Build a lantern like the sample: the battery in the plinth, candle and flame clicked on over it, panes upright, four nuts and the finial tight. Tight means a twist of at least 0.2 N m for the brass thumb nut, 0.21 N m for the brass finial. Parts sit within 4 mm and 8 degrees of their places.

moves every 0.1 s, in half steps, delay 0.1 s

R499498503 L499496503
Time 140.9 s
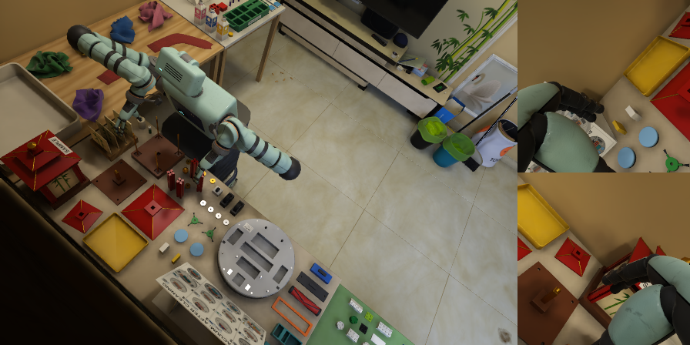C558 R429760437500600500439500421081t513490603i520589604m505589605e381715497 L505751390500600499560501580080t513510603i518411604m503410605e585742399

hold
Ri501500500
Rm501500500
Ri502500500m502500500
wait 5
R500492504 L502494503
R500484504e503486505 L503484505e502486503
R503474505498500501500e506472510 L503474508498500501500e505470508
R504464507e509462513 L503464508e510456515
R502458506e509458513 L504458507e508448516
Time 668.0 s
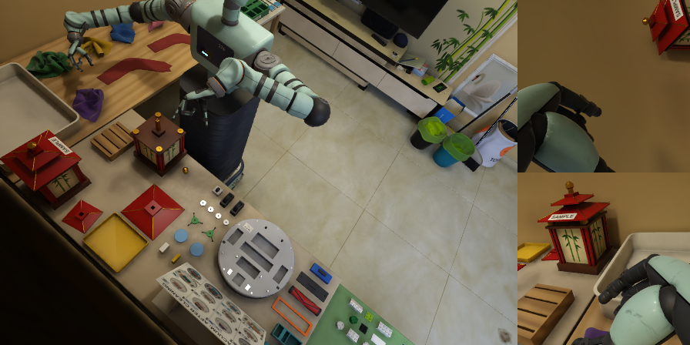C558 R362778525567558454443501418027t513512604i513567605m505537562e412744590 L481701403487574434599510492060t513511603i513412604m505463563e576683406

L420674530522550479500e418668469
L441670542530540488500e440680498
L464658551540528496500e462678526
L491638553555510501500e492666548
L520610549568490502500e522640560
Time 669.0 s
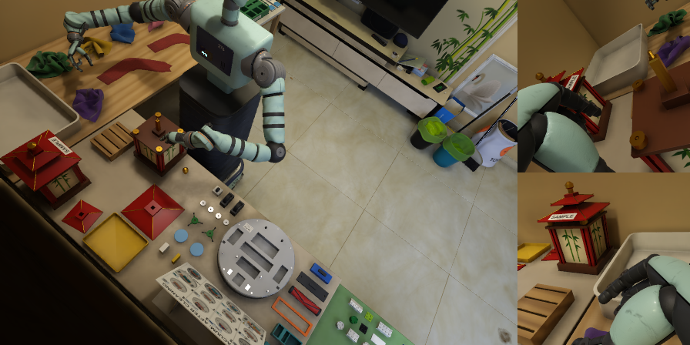C558 R362778525567558454443501418027t513512604i513567605m505537562e412744590 L476762426479592532598522500060t513511603i513412604m505463563e578750424

L564490504567464490500e558518546
L553488502557470492500e549510540
L545488500546476494500e539506532
L538488500536484496500e532504524
L526490500524488497500e521502518
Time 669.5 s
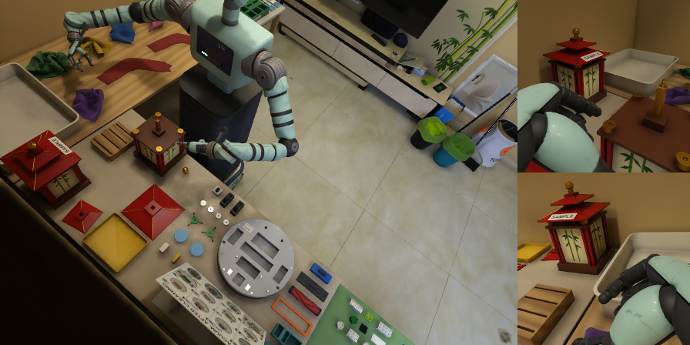C558 R362778525567558454443501418027t513512604i513567605m505537562e412744590 L491759427469564570593505537060t513511603i513412604m505463563e591753435

L514494500513494499500
L507496500506498498500
hold
hold
hold
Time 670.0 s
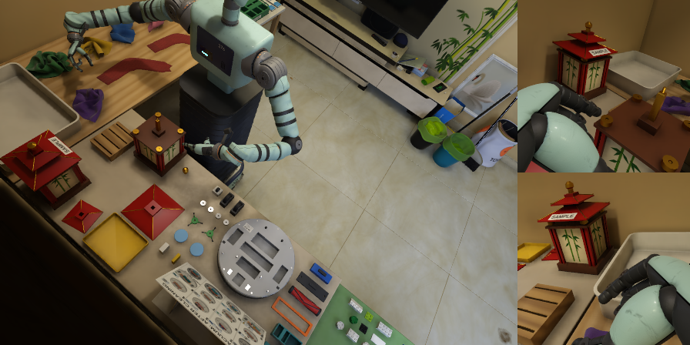C558 R362778525567558454443501418027t513512604i513567605m505537562e412744590 L493758427466558574591499542060t513511603i513412604m505463563e593753436

hold
hold
R503496501 L506496501
hold
L503496501
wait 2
L491510515t500495501i500505501
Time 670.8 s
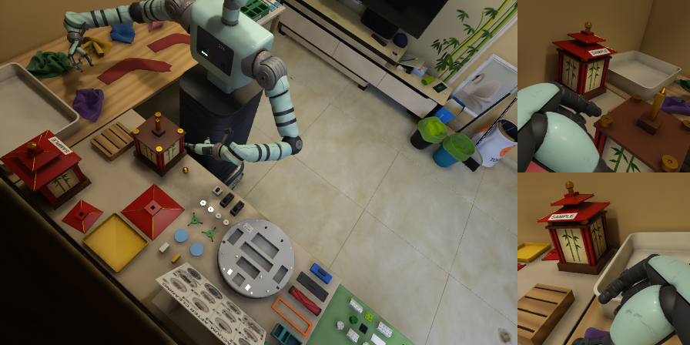C558 R362778525567558454443501418027t513512604i513567605m505537562e412744590 L494758428466558574591499542060t513511603i513412604m505463563e593753436

L480526532t500490501i500510501
L473536543t500488501i500512501
L469542548t500487500i500509499
L467544549498500501500t500488500i500509499e473540539
L467542549t500488500i500510500e472540542
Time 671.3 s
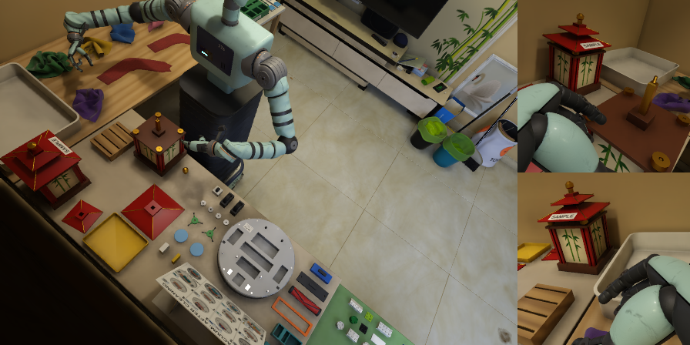C558 R362778525567558454443501418027t513512604i513567605m505537562e412744590 L486767437466558574591500542038t513496605i513426605m505463563e588761443

L471538544t500490500i500510500m500500499
L476532537t500499500i500502500m500501500
L482524528i500501500
L488518522t501488498i501515497m500500499
L494510513t500499500i500501500m500499500
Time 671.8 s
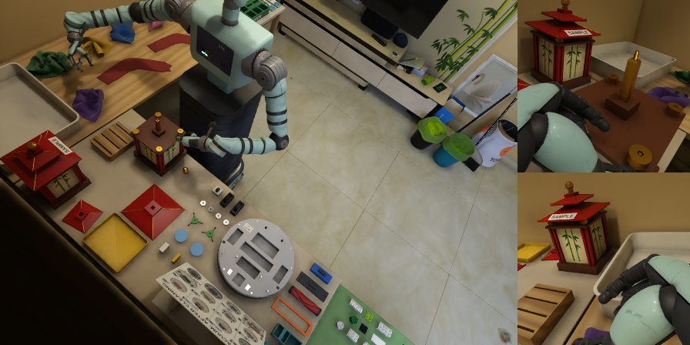C558 R362778525567558454443501418027t513512604i513567605m505537562e412744590 L479777448466558574591500542026t513488605i513435605m505464562e582767450

Lt499500500i499497500
Lm500500501
Lt500502500
hold
hold
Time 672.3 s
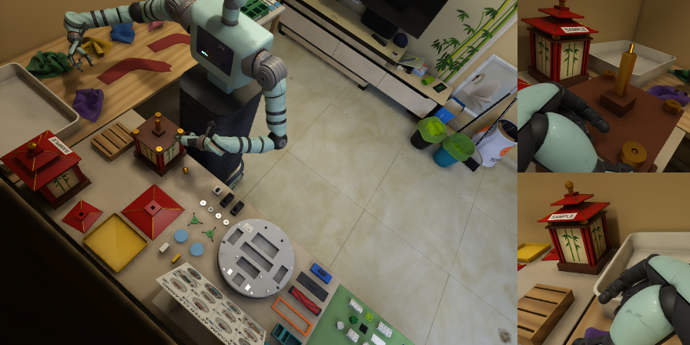C558 R362778525567558454443501418027t513512604i513567605m505537562e412744590 L478778449466558574591500542023t513486604i513436605m505463563e582767450

L496504509
L493512519
L492514521
L492514521
L495512518
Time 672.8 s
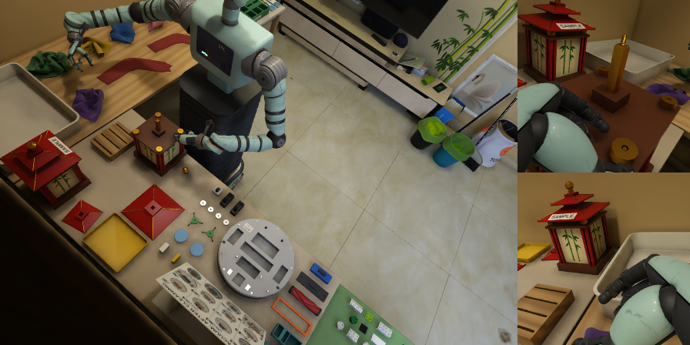C558 R362778525567558454443501418027t513512604i513567605m505537562e412744590 L476781453466558574591500542024t513486604i512436605m505463563e581769453

L497508514
L500504507
hold
L501498502
hold
Lt500497500i500502500
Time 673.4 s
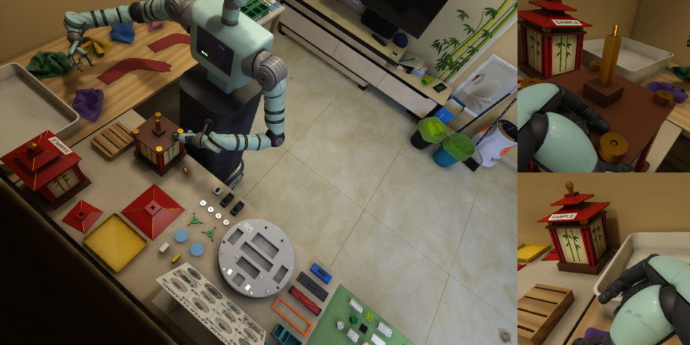C558 R362778525567558454443501418027t513512604i513567605m505537562e412744590 L475783455466558574591500542024t513486604i513436605m505463563e580770455

Lt500494500i500504500
L502498499
Lt500496500i500504500
Lt500496500i500504500
Lt500496500i500504500
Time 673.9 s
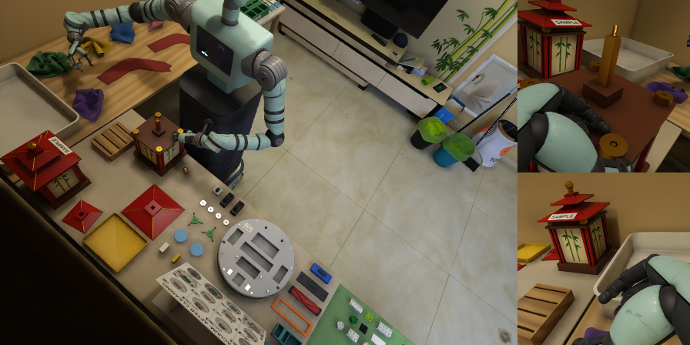C558 R362778525567558454443501418027t513512604i513567605m505537562e412744590 L475783455466558574591500542017t513481604i513439605m505463563e580770455

Lt500501500i500504500
Li500504500
Li500504500
Li500504500
Li500504500
Li500503500
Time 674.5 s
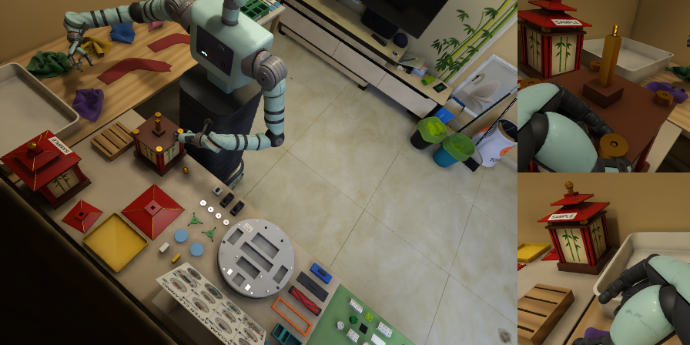C558 R362778525567558454443501418027t513512604i513567605m505537562e412744590 L475783455466558574591500542014t513481604i513446606m505463563e580770455

Lt501490498i501508497m500500499
Lt501480495i502517494m500500497
Li502517494
Lt500486496i502514495m500500497
Lt501484495i503516494m500500497
Lt501482494i503518493
L503498498501504502500t501479493i503520491m500500497
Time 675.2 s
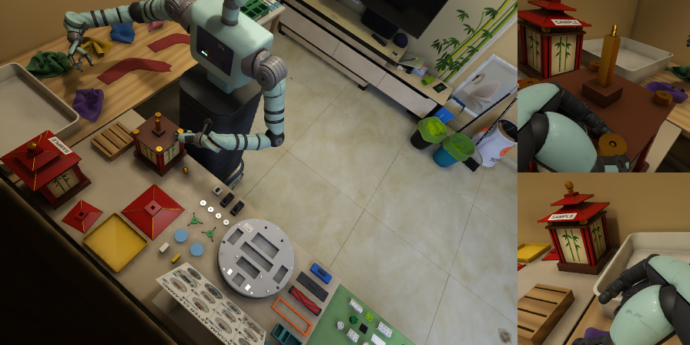C558 R362778525567558454443501418027t513512604i513567605m505537562e412744590 L475783455466558574591500542010t513478604i513447605m505463558e580770455

L501498497501522502500t501477492i504523490e482494469
L500498496500540500500m500500497
L498498494500548500500
L498496494500550500500i504522490m500500498
L497496495500550500500
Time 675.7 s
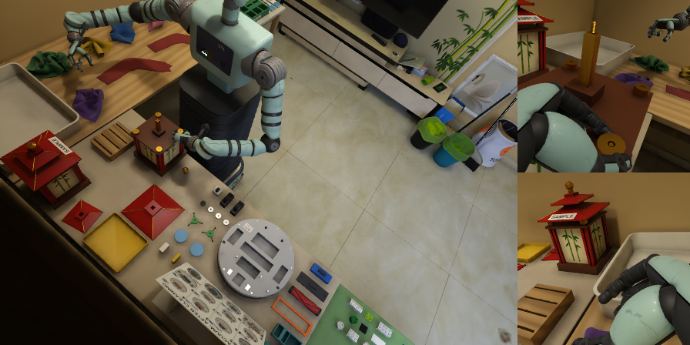C558 R362778525567558454443501418027t513512604i513567605m505537562e412744590 L475783456493558581600501508009t515478604i513448605m506463554e571766441

L496494493500550500500
L496494493500550500500m500499499e429474453
L495494496500552500500
L494494499498552501500
L494494499498548501500
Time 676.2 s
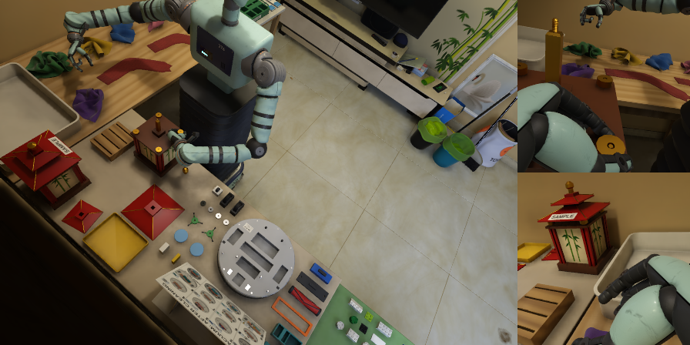C558 R362778525567559454443501418027t513512604i513567605m505537562e412744590 L475783456531558575592501461010t515479605i513449604m506462553e553759429

L497494499500530500500t498476491i503519492
Lt499475491i502515494
hold
Lt502477491i499515493
L502498499
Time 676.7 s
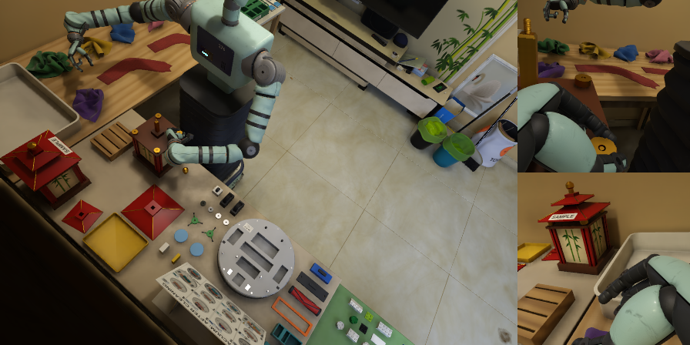C558 R363778525567559454443500418027t513512604i513567605m505537562e412744590 L475783456541558571586501450004t512475603i514454603m506462553e547756427

hold
hold
hold
Lt502482493i503513494
Lt501493498i501505498
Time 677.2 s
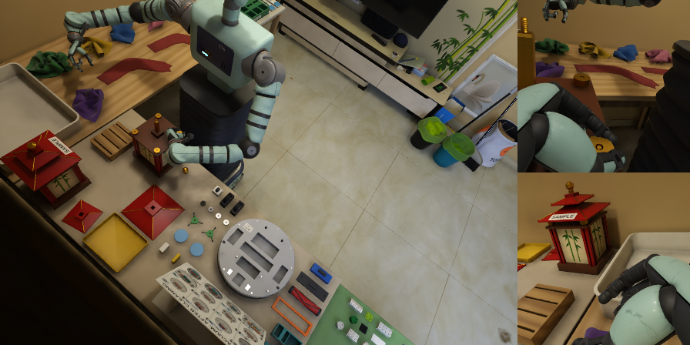C558 R362778525567558454443500418027t513512604i513567605m505537562e412744590 L475783456541558571586501450001t513473603i515455603m506462553e548756427

L496496498t500501500i498499500
Lt499504501i495494502
Lt500504500i498493502
Lt500504500i499492502
Lt500505500i498487502
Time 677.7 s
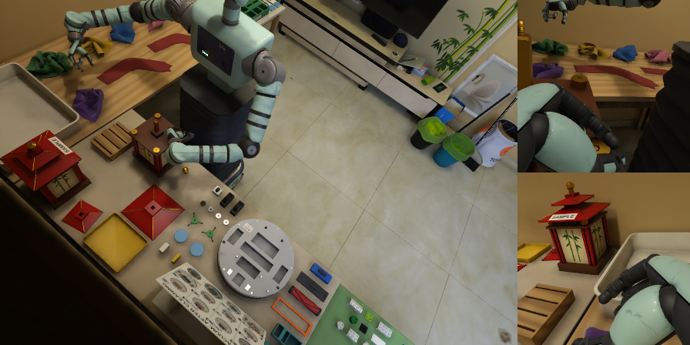C558 R363778525567558454443500418027t513512604i513567605m505537562e412744590 L475782456541558570586501449001t513475603i516460601m506462553e548756427

Lt500511501i497475504m500501504
Lt500509501i496469504m500502506
Li495466503m500501506
Lt500503501i498489501m500500505
Li500503501m500499504
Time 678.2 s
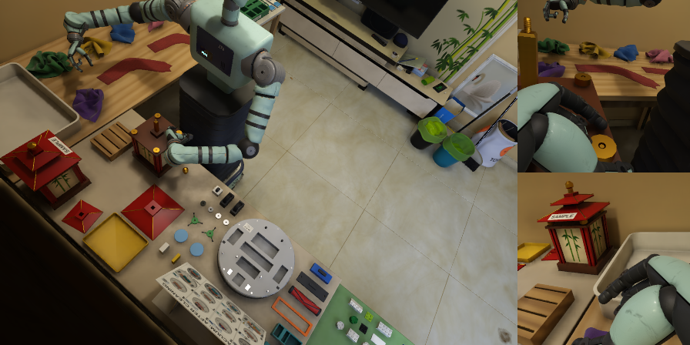C558 R362779525567558454443501418027t513512604i513567605m505537562e412744590 L474783455541558571586500450026t513485604i512428604m506464559e547756427

Li501508501
Li501508500
Li501504500
L502498499500488500500i500501500
L501498497500470500500i500499500m499501501
